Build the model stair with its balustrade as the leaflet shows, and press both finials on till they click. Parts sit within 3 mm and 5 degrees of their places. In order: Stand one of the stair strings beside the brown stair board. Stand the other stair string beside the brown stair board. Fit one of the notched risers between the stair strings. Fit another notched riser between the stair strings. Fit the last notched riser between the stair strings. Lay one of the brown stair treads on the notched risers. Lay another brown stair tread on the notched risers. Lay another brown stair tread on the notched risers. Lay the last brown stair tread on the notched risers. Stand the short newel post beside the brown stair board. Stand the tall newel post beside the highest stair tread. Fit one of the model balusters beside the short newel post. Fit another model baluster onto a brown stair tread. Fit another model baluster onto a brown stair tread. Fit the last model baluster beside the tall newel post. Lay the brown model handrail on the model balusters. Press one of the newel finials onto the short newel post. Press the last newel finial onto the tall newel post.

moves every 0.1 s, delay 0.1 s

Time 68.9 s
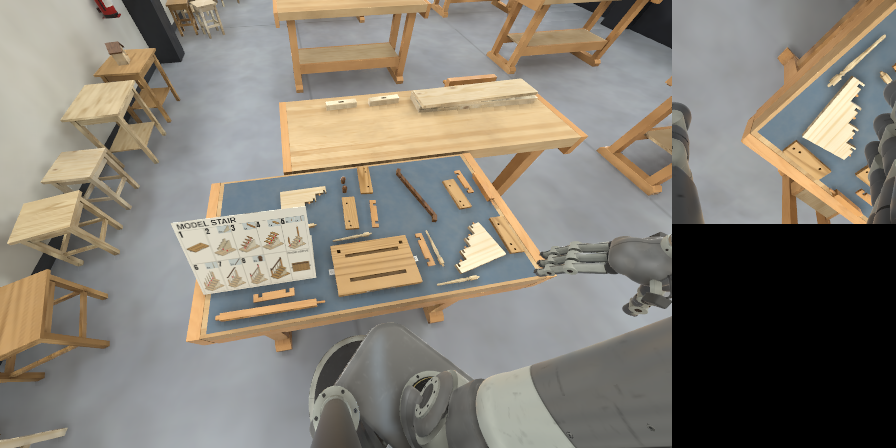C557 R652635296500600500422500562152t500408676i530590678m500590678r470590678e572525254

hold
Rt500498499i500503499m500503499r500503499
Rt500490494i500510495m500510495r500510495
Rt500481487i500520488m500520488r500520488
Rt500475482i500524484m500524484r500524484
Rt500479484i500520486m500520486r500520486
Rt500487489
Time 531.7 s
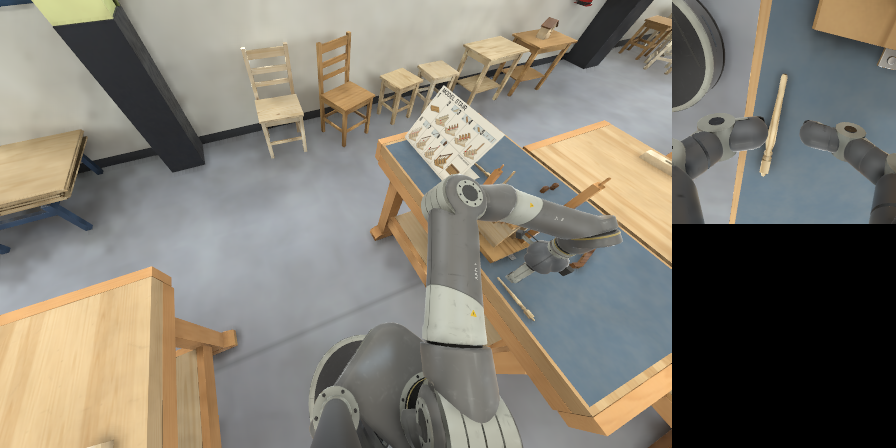C557 R660697325500600499588501547024t500475658i530625657m500523660r470622659e565602328

R500525501501509500500e508496498
R500516500501505500500e508489497
R501508500e504493498
R499503500
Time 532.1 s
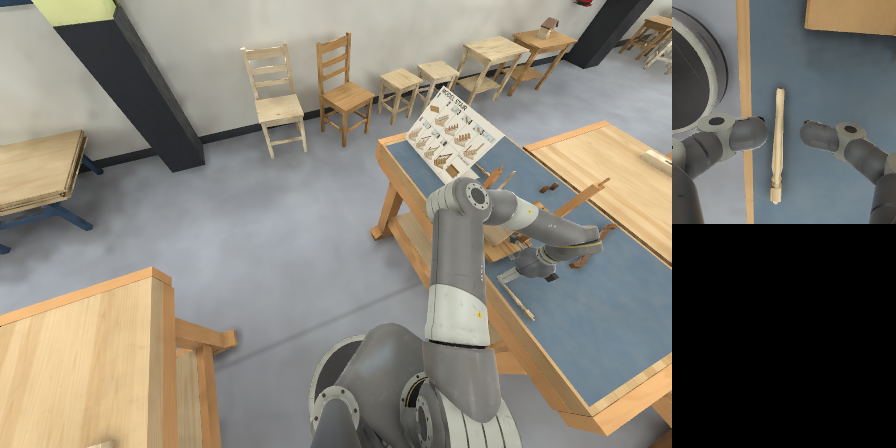C557 R660705325499600500592500539024t500475658i530625657m500523660r470622659e568600328

hold
hold
hold
R500500500
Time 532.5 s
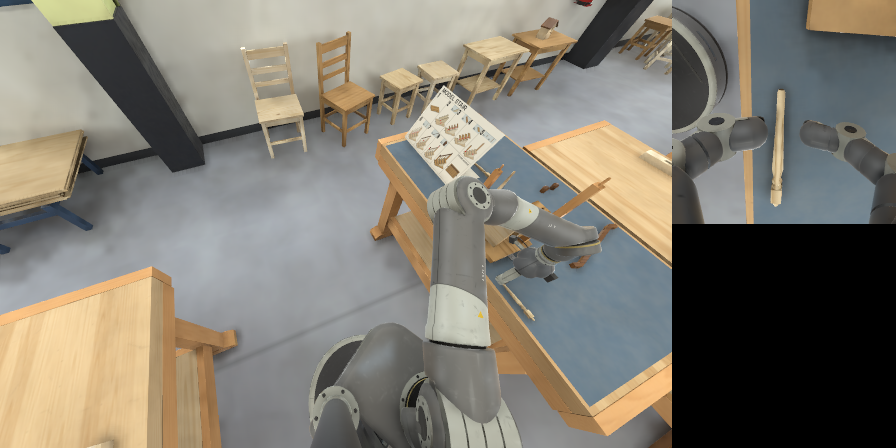C557 R660705325500600500592500539024t500475658i530625657m500523660r470622659e568600328

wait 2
R500503500
R500506499
R500510499
R500514499499501499500
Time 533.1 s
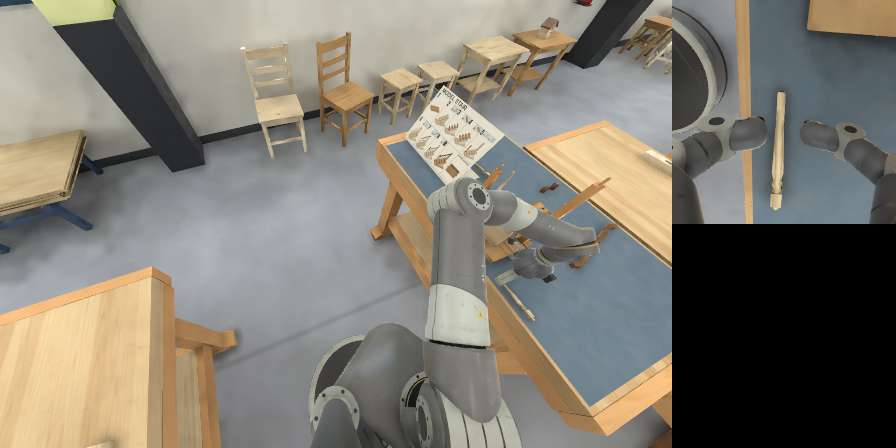C557 R660707325500600500592500539024t500475658i530625657m500523660r470622659e569601328

R500516499
R500515500500500500500
R500512500
R500511499
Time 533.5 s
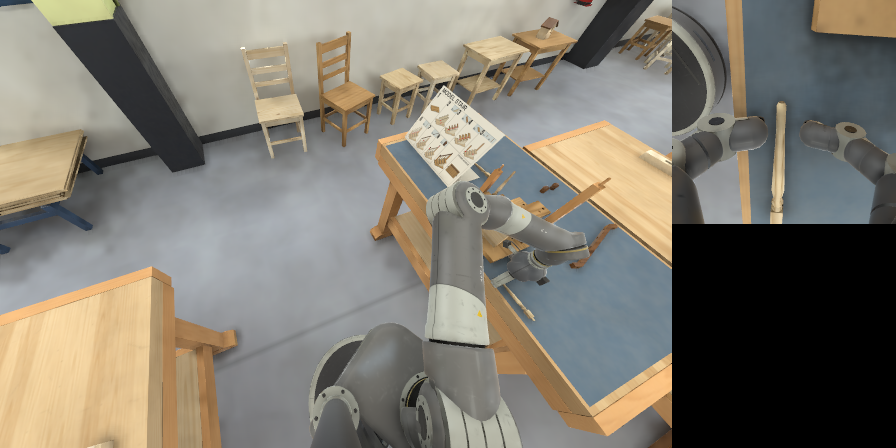C557 R660714325500600500592500538024t500475658i530625657m500523660r470622659e570605328

R500508500
R500505501
R500502500
hold
hold
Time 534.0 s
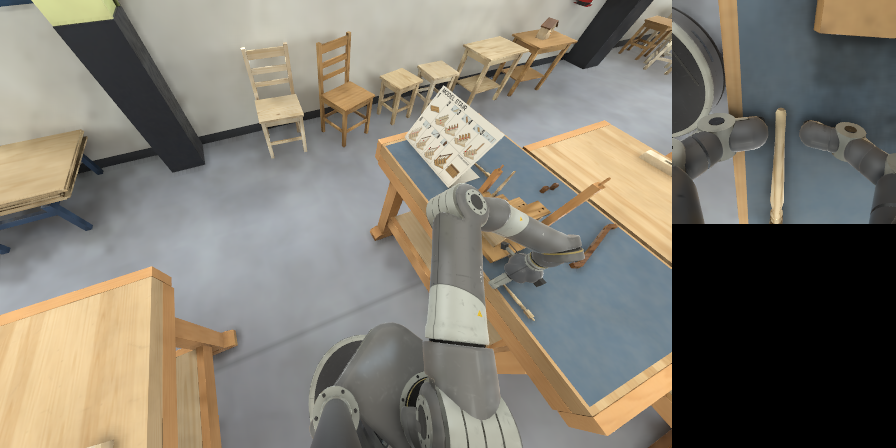C557 R661716325500600500592500538024t500475658i530625657m500523660r470622659e570606328

hold
R500501500
hold
hold
R500500500t500505500m500495500r500502498
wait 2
Rt500503500m500495500
R500501500t500503500m500495500
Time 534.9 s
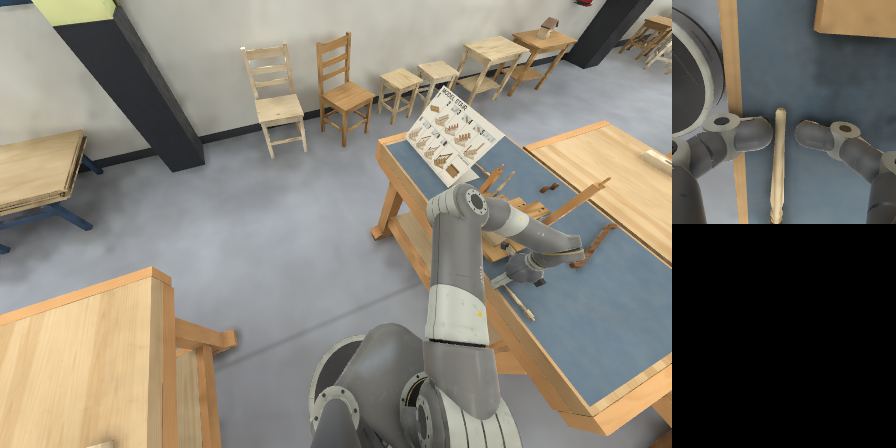C557 R661716325500600500592500538015t500480658i530625657m500518660r470621660e570606328

Rt500503500
Rt500503500m500495500
Rt500504500m500495500
R500500500
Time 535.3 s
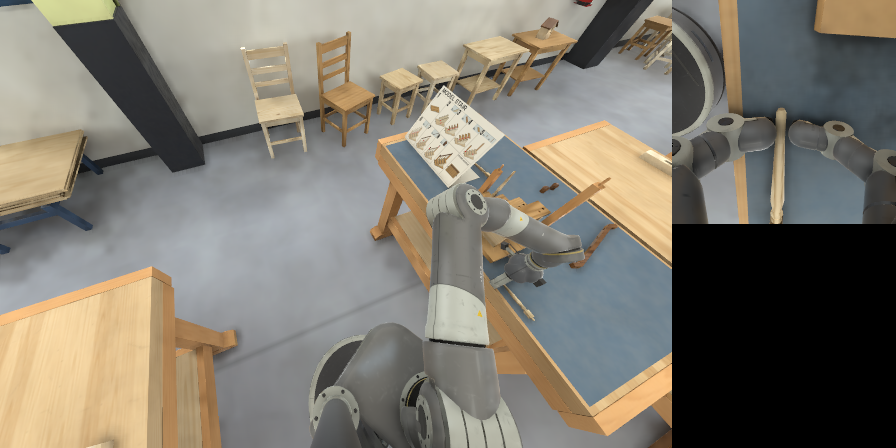C557 R661716325500600500592500538007t500482658i530625657m500512660r470621660e570606328

Rt500504500m500495500
R500501500t500499500m500500501
Rt500500499i500498502m500498498r500502498
R500501500t500502498i500493506m500496497r500498502
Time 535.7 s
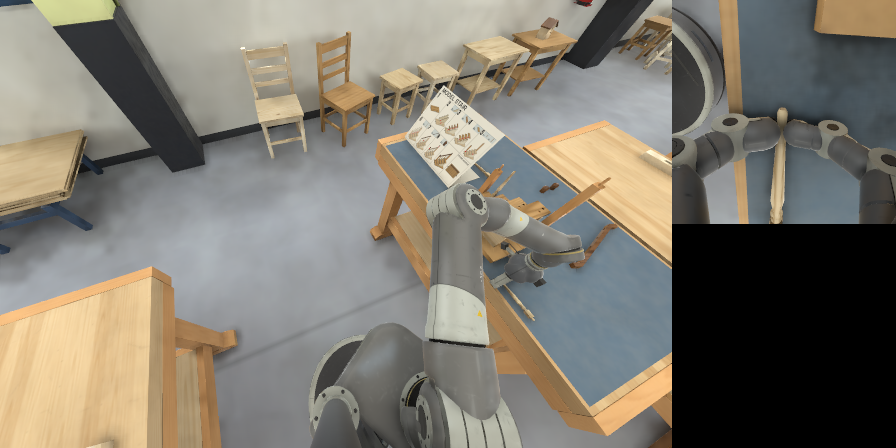C557 R661716325500600500592500538002t500484658i530625657m500510660r470621660e570606328

Rr500495504
Ri500492506r500493505
Ri500492506m500497499r500493506
Ri500492506r500492506
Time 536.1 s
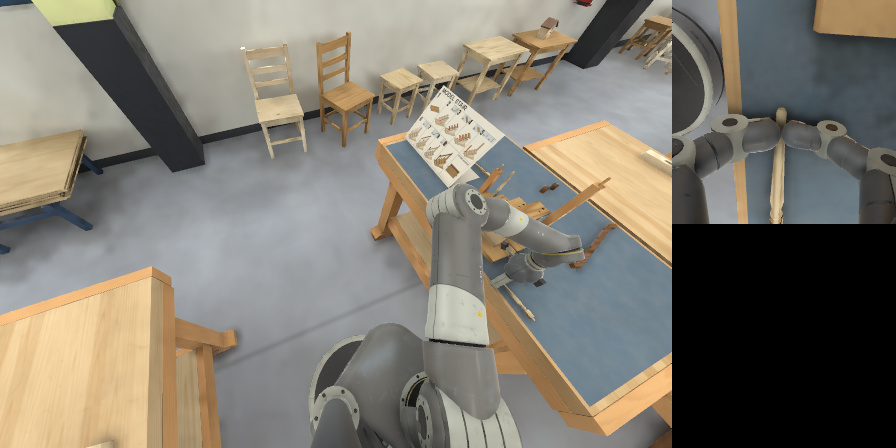C557 R661716325501600500592499538000t500485657i530618662m500509659r470618663e570606328

Ri500492506r500492506
Ri500492505
R500500500500500500500i500492505m500497499
R499498499499500501500t500502500i500492505r500494504
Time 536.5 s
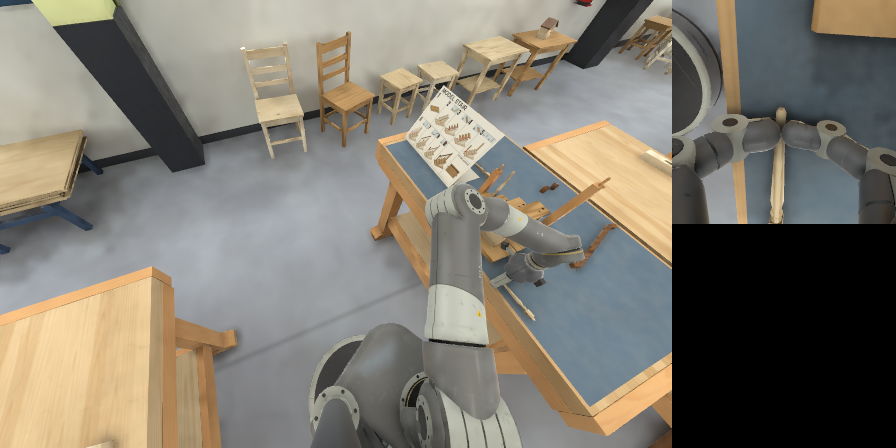C557 R661716325502600500592498538000t500485657i530614666m500508659r470614666e569606329

R498497499i500492505r500495503
R499495499t500503499i500492505r500495503
R500491500500500502500i500492505m500496498r500495503
R500485500i500493504r500495503
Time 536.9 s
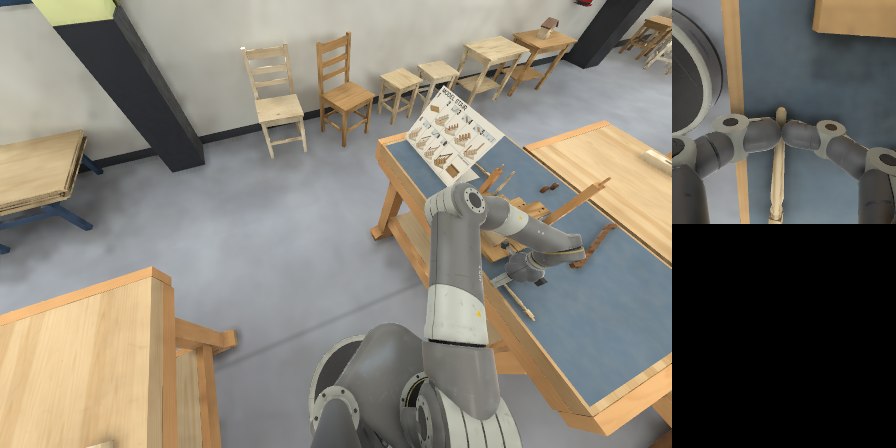C557 R660713325501600500592499538000t500485657i530606671m500508660r470608669e569604328

R501480500r500495503
R501478500
R501482500
R500491500
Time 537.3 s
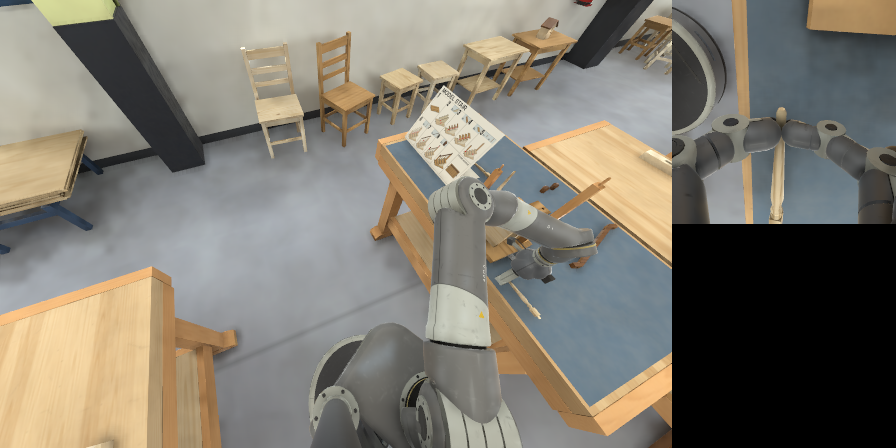C557 R661705325500600500592500538000t500485657i530601673m500508660r470603672e569598327

hold
R500500500
hold
hold
R500495501502500501500
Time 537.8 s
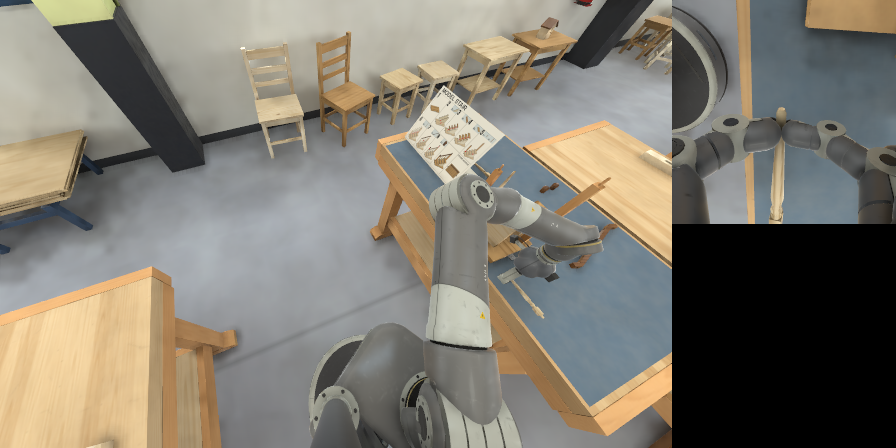C557 R661704325500600500592500538000t500485657i530601673m500508660r470603673e569598327

R499488502505500502500e503490497
R499478502509500504500
R498469504513500505500
R498459506518500507500
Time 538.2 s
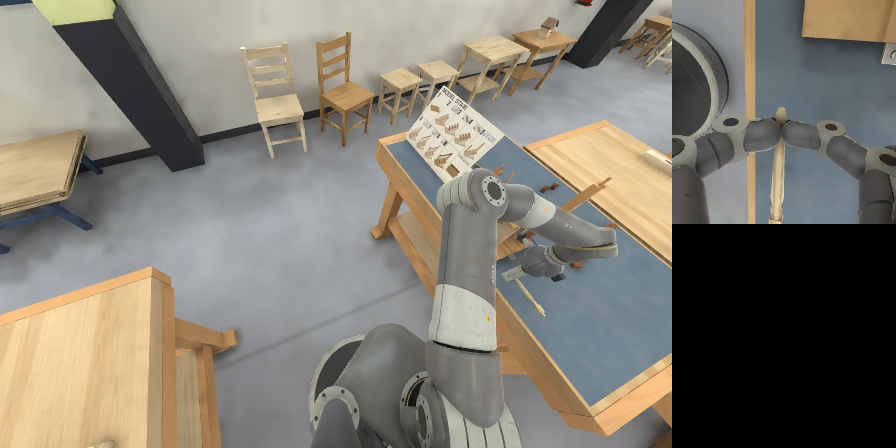C557 R660694326495599513592499538000t500485657i530601673m500508660r470603673e572588324

R497452507521500509500e526452474
R497449507523500510500e528453469
R497448508524500511500e529456465
R497448508523501510500
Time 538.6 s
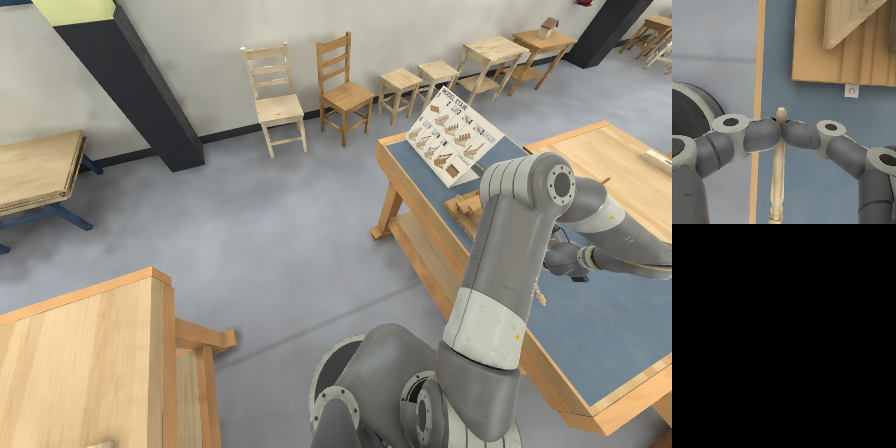C557 R658673331482588545593499538000t500485657i530601673m500508660r470603673e582568311

R497449508523502510500
R496451508523505509500
R496453507523508508500e510470466
R495455508523511507500e503473470
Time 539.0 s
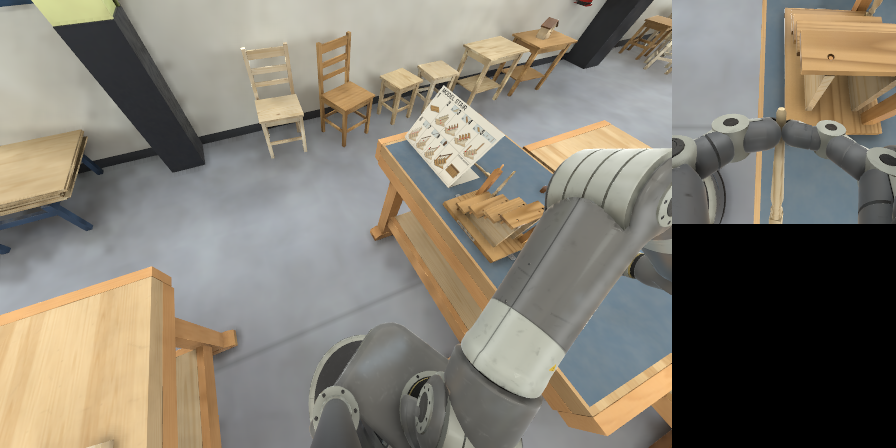C557 R656650335478565573595499530000t500485657i530601673m500508660r470603673e589553296

R495457508522513506500e497474471
R495459507521515504500e491474472
R494460507520516503500e486475474
R494461509520516502500e483477476
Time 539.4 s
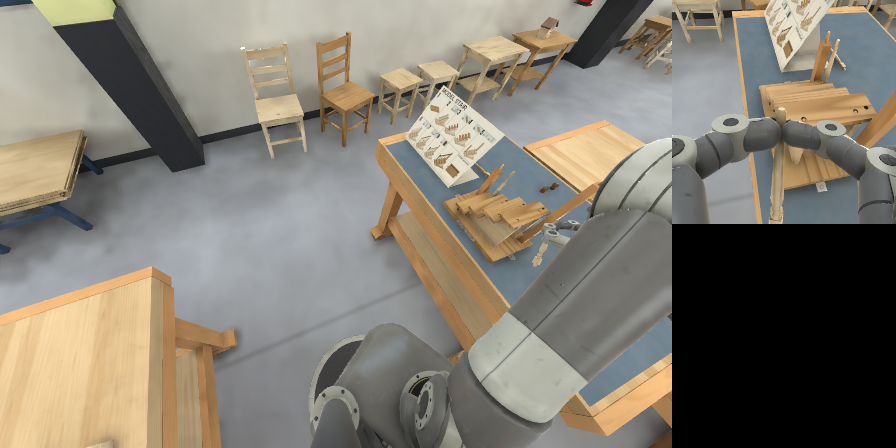C557 R655631339494538592600498507000t500485657i530601673m500508660r470603673e584541284

R493464511519516501500e481480479
R491470516518518499500e478483484
R488476523516519498500e476487490
R485484532513519498500e472491497
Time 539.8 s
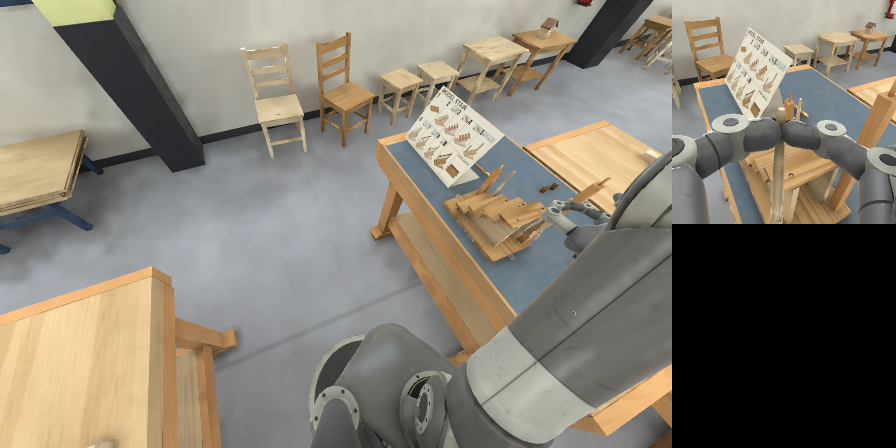C557 R651617346520511597598498480000t500485657i530601673m500508660r470603673e574533276

R482491539510520498500e472495501
R481497541506520498500e472498505
R481500541504519499500
R481501542502519499500
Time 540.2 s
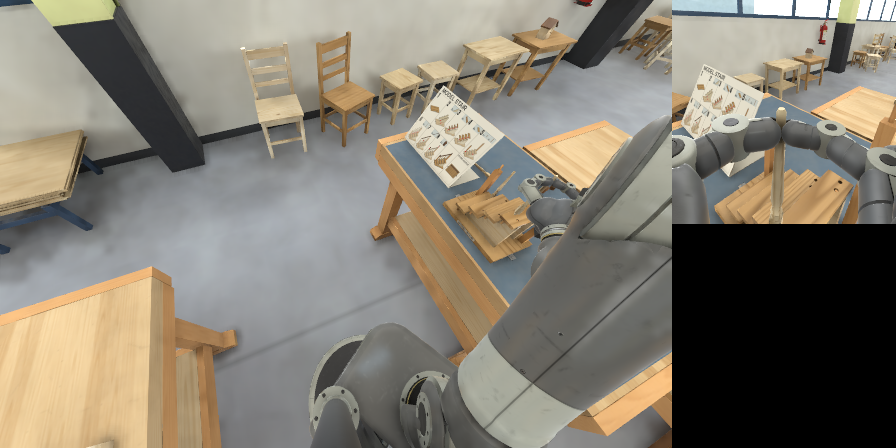C557 R645614363547500588588500453000t500485657i530600674m500508660r470603673e562532278

R481501543501519500500
R481501543500519500500
R482501543500518500500e463517526
R483501543500518500500e463522529
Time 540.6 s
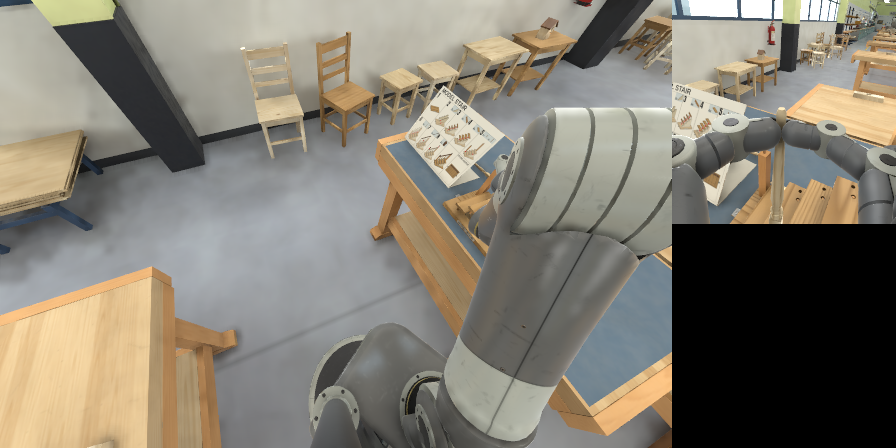C557 R638614381570500572572500430000t500485657i530600674m500508660r470603673e548536287

R488503541500517500500
R496505538500515500500
R509508529500512500500
R520511520500508500500
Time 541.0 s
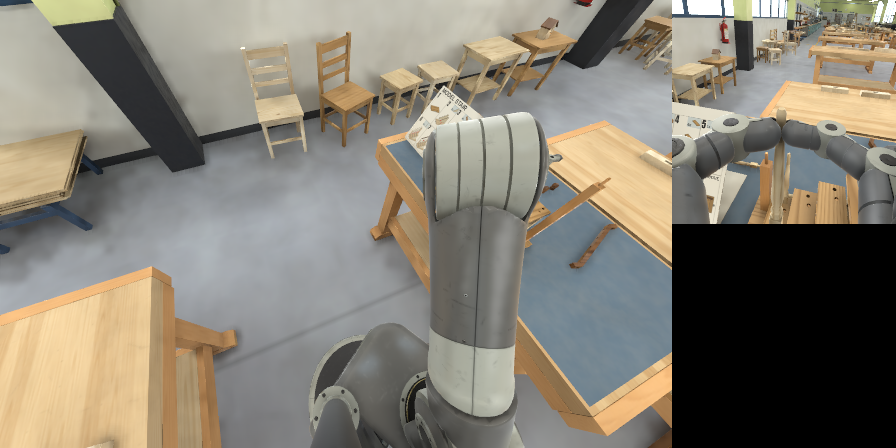C557 R637616395584500554554500416000t500485657i530600674m500508660r470603673e539547300

R532512512
R539513506
R543514503
R543514503
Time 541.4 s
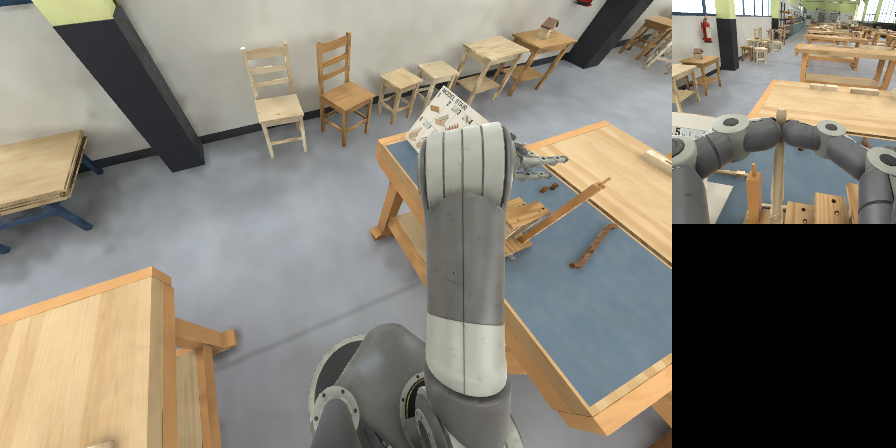C557 R653622399586500551551500414000t500485657i530600674m500508660r470603673e545556309

R542514504
R542514503
R539517502
R535521502
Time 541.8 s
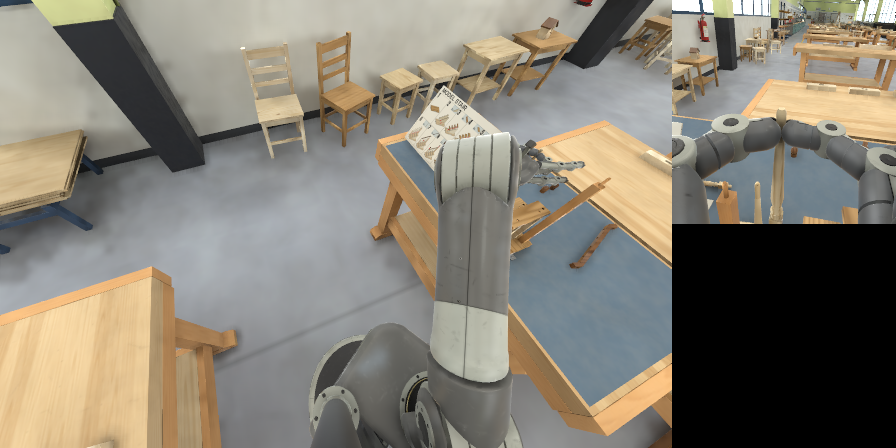C557 R671629400586500551551500414000t500485657i530600674m500508660r470603673e556564315

R527526502
R519531502
R511532501
R505530500
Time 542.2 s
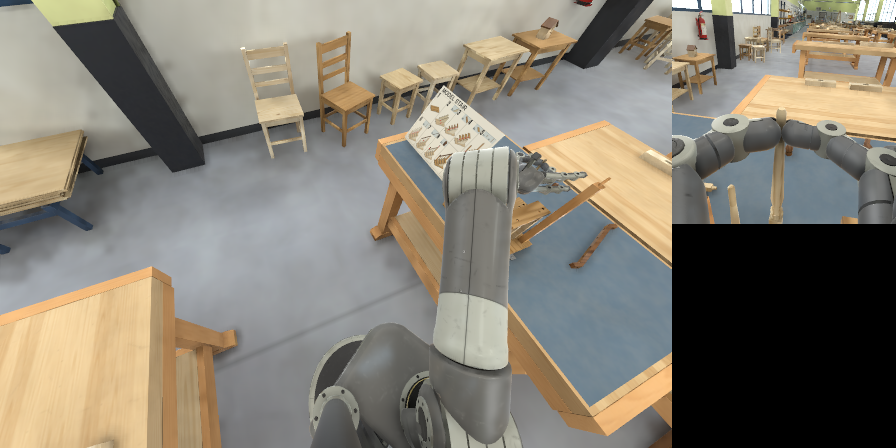C557 R680642401586500552552500414000t500485657i530600674m500508660r470603673e563575320

R501522500
R500515500
R500507500
hold
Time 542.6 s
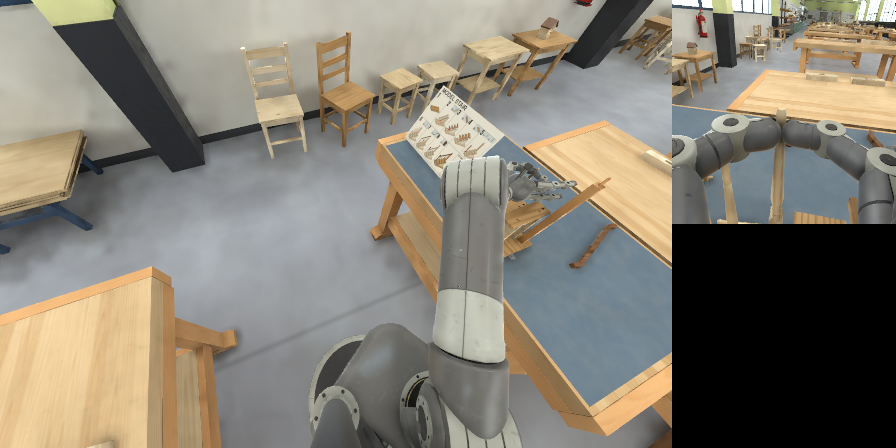C557 R680649401586500552552500414000t500485657i530600674m500508660r470603673e565580322

R500500500
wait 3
R500503499
R500507499
R501507500
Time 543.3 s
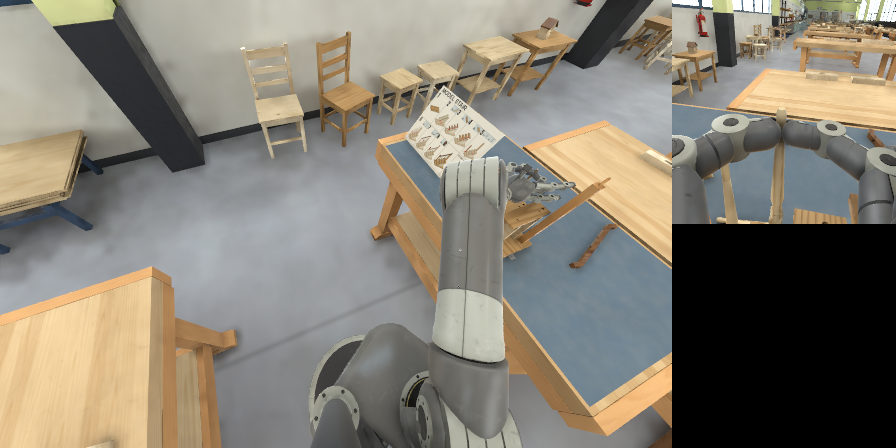C557 R680651401585500552552500415000t500485657i530600674m500508660r470603673e565581323

R501505500
R500503499
R499503499
R500503500
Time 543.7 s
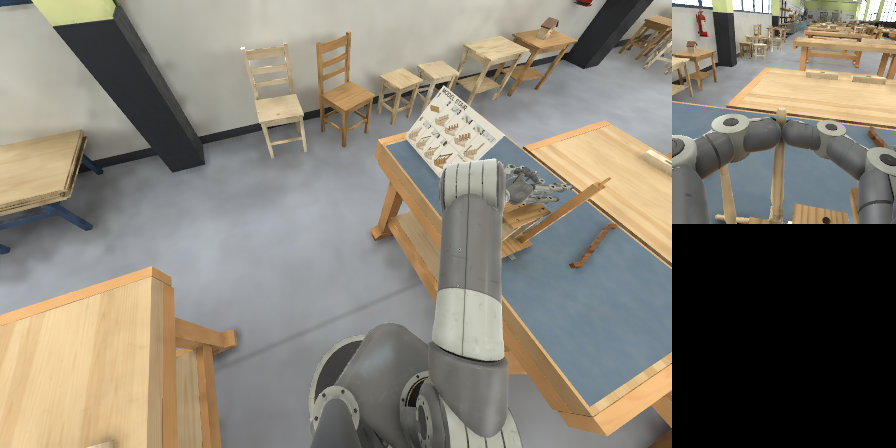C557 R680653401585500552552500415000t500485657i530600674m500508660r470603673e565583323

hold
R500501500
hold
hold
hold
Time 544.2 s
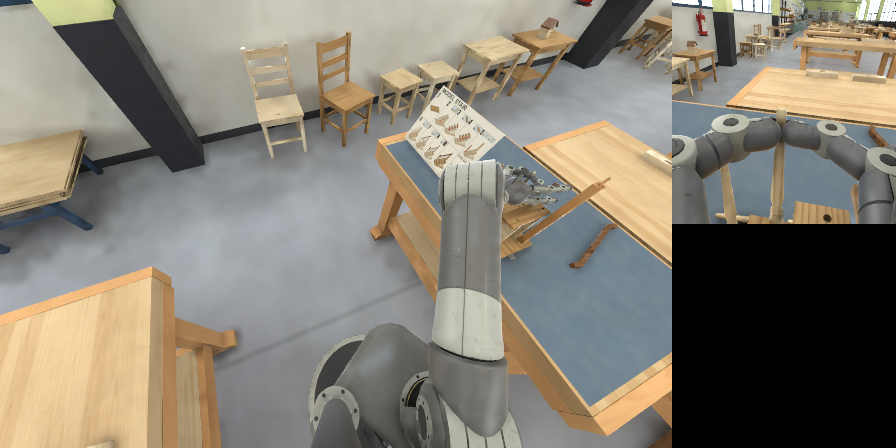C557 R680653401585500552552500415000t500485657i530600674m500508660r470603673e566583323

R501501500500502500500
R501503500500503501500
R500504501499503501500
R500503500
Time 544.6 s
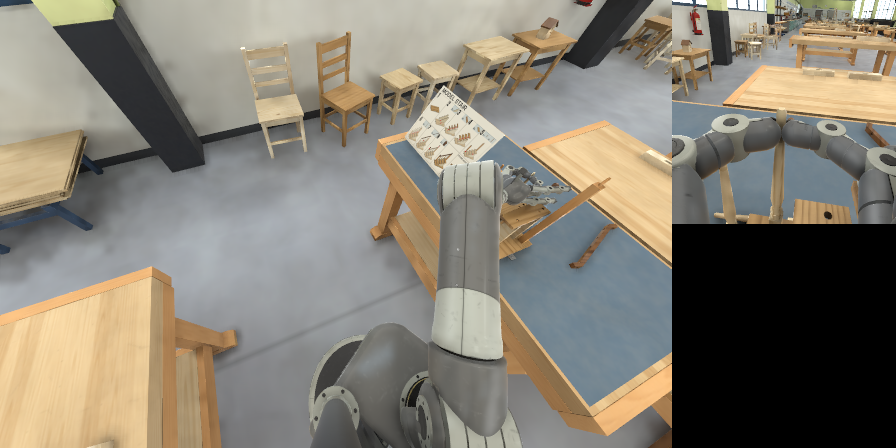C557 R681655401587501549549500413000t500485657i530600674m500508660r470603673e565584324

R500502500500502500500
hold
hold
hold
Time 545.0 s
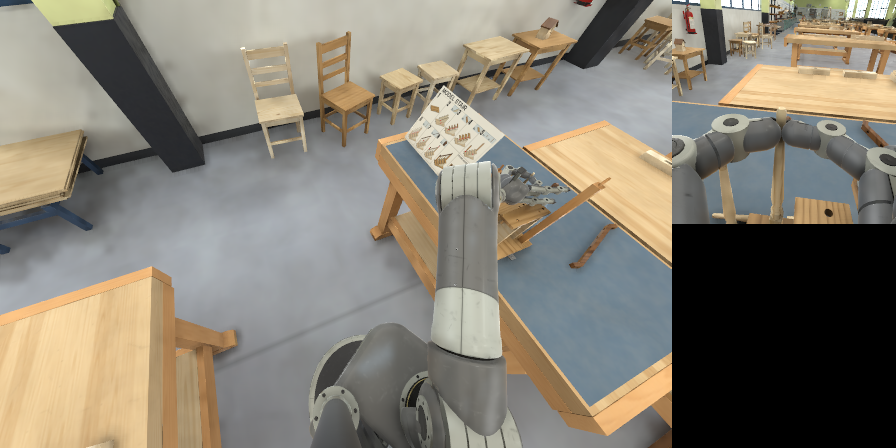C557 R681655401588501547547500412000t500485657i530600674m500508660r470603673e565585324

Rt500501500m500497499
Rt500499500m500499500
Rt500498500m500502500
Rt500497500m500503500
Rt500496500m500505500
